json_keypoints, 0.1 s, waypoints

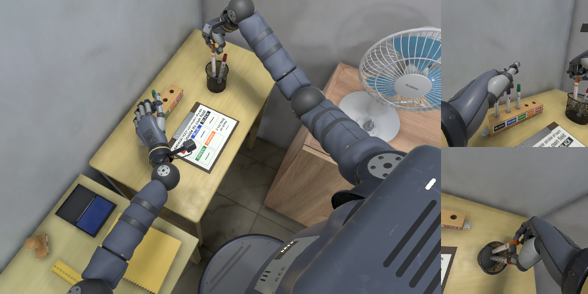R 688 -403 148, -8 4 -100, 99 -13 -8, 2, tips 19 33 107, 18 57 108, 7 43 71, -10 40 63, -21 39 57. L 619 -118 140, 47 -69 -55, -83 -13 -54, 0, tips 64 -96 80, 23 -70 99, 5 -72 105, -13 -67 100, -30 -60 85. Base. Camera 192 112 869, 28 -34 -90, -72 -70 4
{"right": {"points": [697.1, -407.8, 267.1, 676.5, -402.0, 148.5, 698.6, -404.8, 146.6], "thumb": [19.0, 32.9, 106.8], "index": [18.4, 57.0, 108.3], "middle": [6.5, 43.5, 71.2], "ring": [-9.8, 40.0, 63.1], "little": [-20.8, 38.9, 57.0]}, "left": {"points": [562.7, -34.1, 205.8, 610.6, -118.8, 134.8, 627.1, -116.2, 145.7], "thumb": [64.1, -96.0, 80.0], "index": [22.8, -69.6, 99.3], "middle": [4.8, -72.2, 105.1], "ring": [-13.0, -66.7, 99.5], "little": [-30.2, -59.6, 85.5]}, "base": [0.0, 0.0, 0.000]}

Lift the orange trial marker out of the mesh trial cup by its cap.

{"right": {"points": [689.1, -399.7, 330.4, 669.3, -394.0, 211.7, 689.5, -396.5, 210.0], "thumb": [18.5, 43.0, 100.8], "index": [20.4, 46.0, 101.3], "middle": [6.6, 43.5, 67.2], "ring": [-9.8, 40.0, 60.1], "little": [-20.3, 39.8, 54.0]}, "left": {"points": [561.3, -34.8, 206.2, 609.4, -118.9, 134.8, 626.0, -116.3, 145.7], "thumb": [64.5, -95.7, 79.9], "index": [22.8, -69.5, 99.3], "middle": [4.7, -72.2, 105.2], "ring": [-12.7, -66.7, 99.8], "little": [-30.8, -59.8, 85.7]}, "base": [0.0, 0.0, 0.001]}
